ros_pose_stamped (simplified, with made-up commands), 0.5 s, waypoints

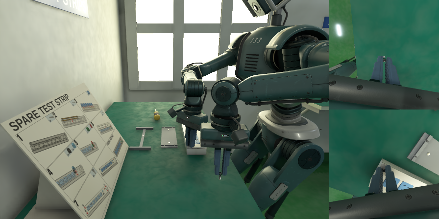R 361 157 44, 2 -1 -100, 67 -74 3, 8. L 310 399 87, 0 -1 -100, 99 -13 0, 8. Base. Camera 453 887 402, 0 -96 -30, -100 0 0
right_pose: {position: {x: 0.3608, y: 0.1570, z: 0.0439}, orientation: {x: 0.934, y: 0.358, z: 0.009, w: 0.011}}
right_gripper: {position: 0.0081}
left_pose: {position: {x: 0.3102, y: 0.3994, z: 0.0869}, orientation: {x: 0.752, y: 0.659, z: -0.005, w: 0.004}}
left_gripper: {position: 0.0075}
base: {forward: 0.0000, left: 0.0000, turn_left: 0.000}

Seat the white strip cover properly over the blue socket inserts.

right_pose: {position: {x: 0.3607, y: 0.1556, z: 0.0438}, orientation: {x: 0.602, y: 0.798, z: 0.006, w: 0.012}}
right_gripper: {position: 0.0004}
left_pose: {position: {x: 0.3103, y: 0.3996, z: 0.0867}, orientation: {x: 0.752, y: 0.659, z: -0.005, w: 0.004}}
left_gripper: {position: 0.0000}
base: {forward: 0.0000, left: 0.0001, turn_left: 0.000}
